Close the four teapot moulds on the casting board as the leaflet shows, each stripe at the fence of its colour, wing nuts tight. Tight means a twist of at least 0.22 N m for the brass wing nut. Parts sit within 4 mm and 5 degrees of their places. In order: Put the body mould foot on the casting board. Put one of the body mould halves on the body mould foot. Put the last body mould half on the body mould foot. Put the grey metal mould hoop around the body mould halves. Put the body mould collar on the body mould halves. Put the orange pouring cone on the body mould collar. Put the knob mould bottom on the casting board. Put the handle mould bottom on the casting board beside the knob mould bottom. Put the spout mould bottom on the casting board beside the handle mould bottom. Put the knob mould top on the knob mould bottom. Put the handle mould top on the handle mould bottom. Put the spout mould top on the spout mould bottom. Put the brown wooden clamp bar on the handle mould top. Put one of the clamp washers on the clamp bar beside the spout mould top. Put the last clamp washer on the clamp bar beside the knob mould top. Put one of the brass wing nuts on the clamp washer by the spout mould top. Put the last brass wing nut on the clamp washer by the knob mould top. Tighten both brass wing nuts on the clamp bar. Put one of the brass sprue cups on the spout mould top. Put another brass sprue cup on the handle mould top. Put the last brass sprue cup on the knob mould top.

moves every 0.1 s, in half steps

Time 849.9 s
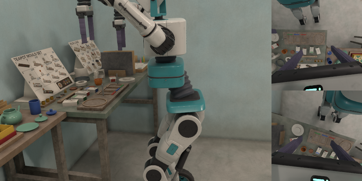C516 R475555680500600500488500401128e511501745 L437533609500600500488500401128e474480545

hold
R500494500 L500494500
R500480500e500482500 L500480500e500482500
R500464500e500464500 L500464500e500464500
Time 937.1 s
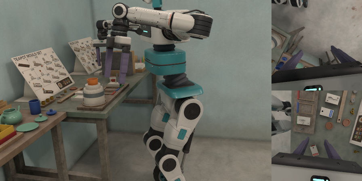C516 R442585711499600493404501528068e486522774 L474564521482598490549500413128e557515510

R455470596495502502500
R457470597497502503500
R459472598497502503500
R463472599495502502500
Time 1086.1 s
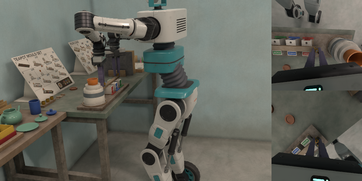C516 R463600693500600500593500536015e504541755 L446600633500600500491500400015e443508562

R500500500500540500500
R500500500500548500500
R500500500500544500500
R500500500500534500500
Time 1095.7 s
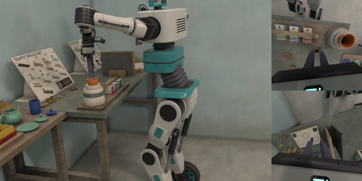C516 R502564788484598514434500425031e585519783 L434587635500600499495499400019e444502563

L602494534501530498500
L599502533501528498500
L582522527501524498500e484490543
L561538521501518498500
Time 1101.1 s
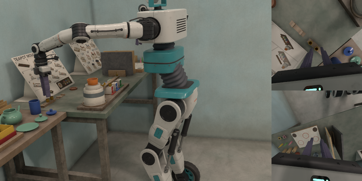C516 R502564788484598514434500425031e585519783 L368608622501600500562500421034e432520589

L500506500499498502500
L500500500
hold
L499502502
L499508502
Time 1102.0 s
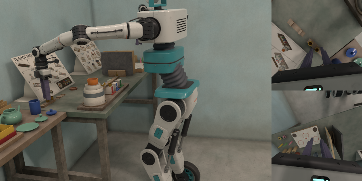C516 R502564788484598514434500425031e585519783 L367613622500600500562500422034e432524591

L500516500499502502500
L500508500
L500502500500500500500
hold
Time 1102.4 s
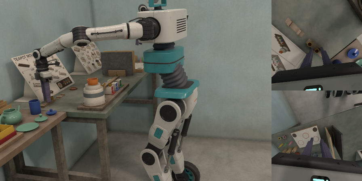C516 R502564788484598514434500425031e585519783 L367615622500600500562500421034e432525591

L500500500500500500466
hold
hold
hold
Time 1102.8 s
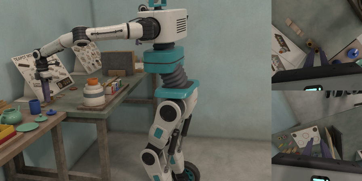C516 R502564788484598514434500425031e585519783 L367615622500600500562500421019e432525591

hold
hold
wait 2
L500488500
L500472500
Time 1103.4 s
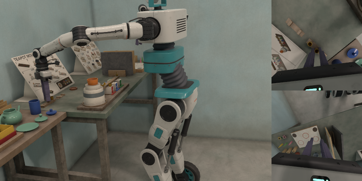C516 R502564788484598514434500425031e585519783 L367613622500600500562500421019e432524591

L504448501
L511430504500502500500e503452480
L536430513500510500500
L563442526501518498500
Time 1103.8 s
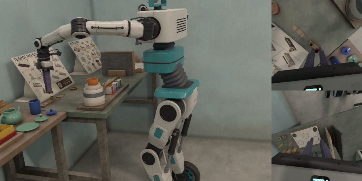C516 R502564788484598514434500425031e585519783 L373600625499600500558501418019e433515585

L584464532501524498500
L597484539501528498500
L602494541499530497500
L600494540499530497500
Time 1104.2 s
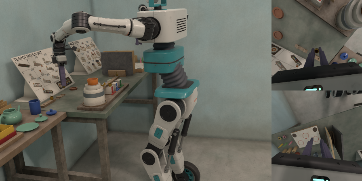C516 R502564788484598514434500425031e585519783 L393596633499600500539500408019e437508576

L600496540501528498500e509480486
L600496540501528498500
R500500500 L602494541499528497500
L600494542501530498500
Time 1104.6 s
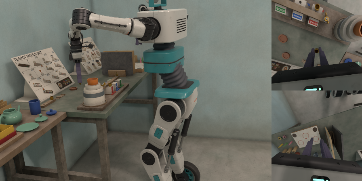C516 R502564788484598514434500425031e585519783 L415594641499600500519500402019e438504574

L600494542501530498500
L600494542501528498500
L600494540501528498500e494482532
L600494540501530498500e494480545
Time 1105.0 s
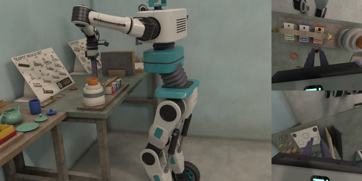C516 R502564788484598514434500425031e585519783 L437593650499600500497500400019e438501578

L598496539501530498500
L598498541501528498500
L591502537501526498500
L579504530500522500500
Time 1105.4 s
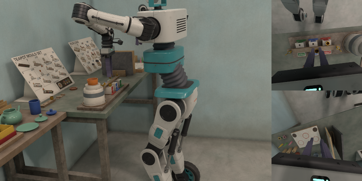C516 R502564788484598514434500425031e585519783 L457593659499600500476500403019e436498591

L549510518500514500500
L520516510
L503514503
L500506500501500498500
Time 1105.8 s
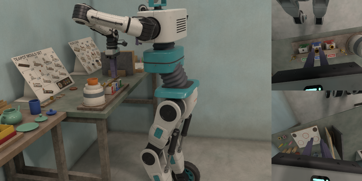C516 R502564788484598514434500425031e585519783 L462596661499600500472500404019e435499597

hold
hold
L496504500
L493510502
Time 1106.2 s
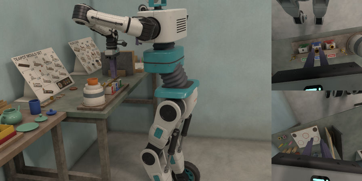C516 R502564788484598514434500425031e585519783 L461596661500600500472500404019e435499596

L496516500e500502506
L498520499
L500520500
L500520500
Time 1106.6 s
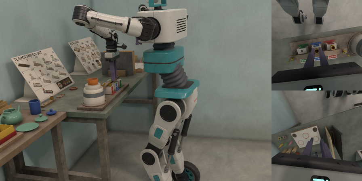C516 R502564788484598514434500425031e585519783 L461600661500600500472500404019e434501598

L500518500
L500514500
hold
L500502500
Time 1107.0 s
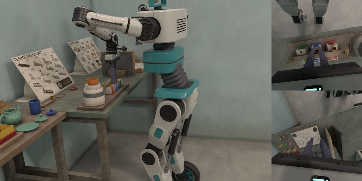C516 R502564788484598514434500425031e585519783 L461603661499600500472500404019e434502599

hold
hold
L500500500500500500510
L500500500500500500508
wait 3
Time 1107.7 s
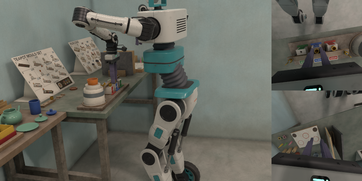C516 R502564788484598514434500425031e585519783 L461603661499600500472500404027e434502599

hold
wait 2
L500488500
L498474499500500500507
L482460496
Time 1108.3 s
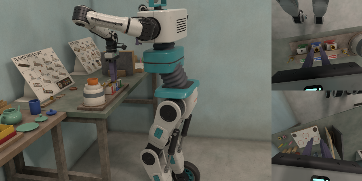C516 R502564788484598514434500425031e585519783 L460599660499600500472500404027e434501598

L462458488500498500500
L433476479500496500500
L408496472500494500500
L397506467498494499500e505510453
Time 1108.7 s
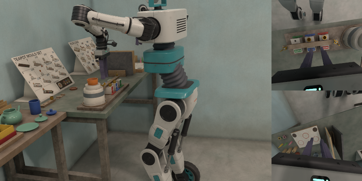C516 R502564788484598514434500425031e585519783 L444595656500600501475501403034e436501587

L396510465498494499500
L395508467
L395510467499494502500
L394508469499494502500
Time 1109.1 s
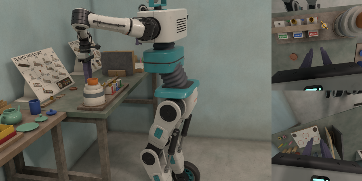C516 R502564788484598514434500425031e585519783 L421597648500600500479500402034e436504579

L397508467499494502500
L397508467499494502500
L394508469499494502500e494514511
L394508469499494502500e493512519
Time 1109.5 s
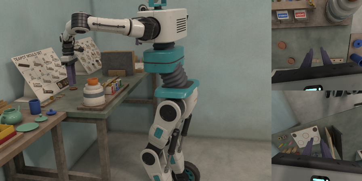C516 R502564788484598514434500425031e585519783 L398598641501600500483500401034e436508579

L397508467499494502500e490516526
L395508467499494502500
L398510470
L419524478501496503500
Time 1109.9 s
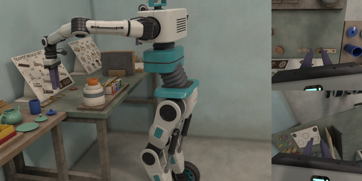C516 R502564788484598514434500425031e585519783 L377601634501600500487500401034e433514587

L442534484
L467536492
L487530499
L497516503
